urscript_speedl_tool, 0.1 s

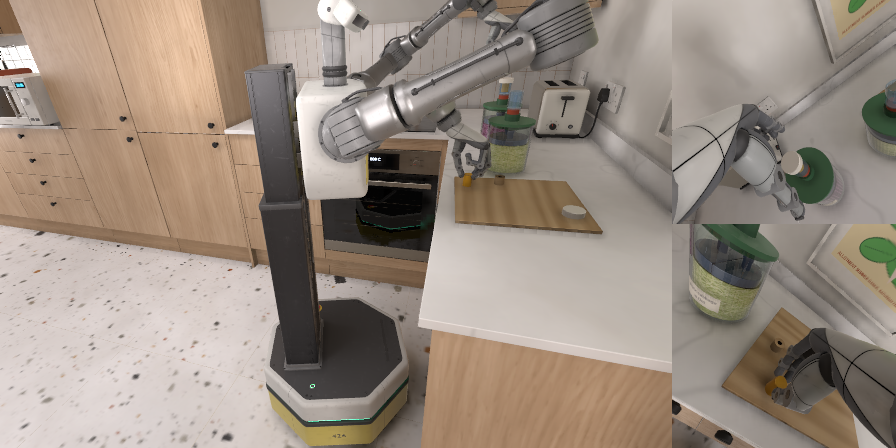R 351 363 936, 0 100 0, 96 0 -29, 16, tips 16 33 134, 26 65 135, 7 65 135, -11 43 70. L 557 106 1319, 0 100 0, -94 0 33, 104, tips 9 10 133, 25 -112 135, 6 -113 135, -11 -113 131. Base. Camera 1311, -3 47 88, 100 6 0

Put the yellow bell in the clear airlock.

speedl(in_tool([0.012, 0.007, -0.078, 0.01, -0.01, -0.04]), a=5) # right
rq_move(255) # right
set_thumb([0.000, 0.000, 0.000]) # right
set_index([0.000, 0.000, 0.000]) # right
set_middle([0.001, -0.009, -0.004]) # right
set_ring([0.000, 0.001, -0.017]) # right
speedl(in_tool([0.000, 0.000, 0.000, 0.00, 0.00, 0.00]), a=5) # left
rq_move(0) # left
set_thumb([0.000, 0.000, 0.000]) # left
set_index([0.000, 0.000, 0.000]) # left
set_middle([0.000, 0.000, 0.000]) # left
set_ring([0.000, 0.000, 0.000]) # left
set_base([0.000, 0.000, 0.00])
